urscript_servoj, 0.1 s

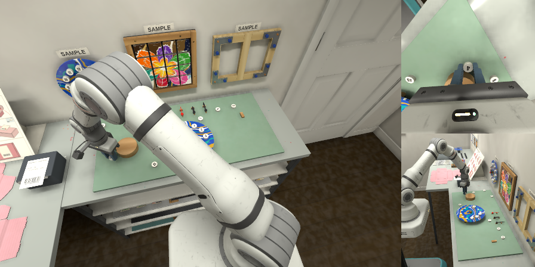R joints -50 50 90 0 40 76, 446 457 43, 0 0 -100, 44 90 0, 23. Torso joints 525. Base. Head -7 53. Camera -3 142 748, 59 -7 -80, -12 -99 0
servoj([-0.8697, 0.8689, 1.5688, 0.0006, 0.7047, 1.3218])
rq_move(203)
set_torso([0.525])
set_base([0.000, 0.000, 0.0000])
set_head([-0.1184, 0.9298])

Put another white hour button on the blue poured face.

servoj([-0.8494, 0.7758, 1.6254, 0.0009, 0.7416, 1.2666])
rq_move(254)
set_head([-0.1174, 0.9293])
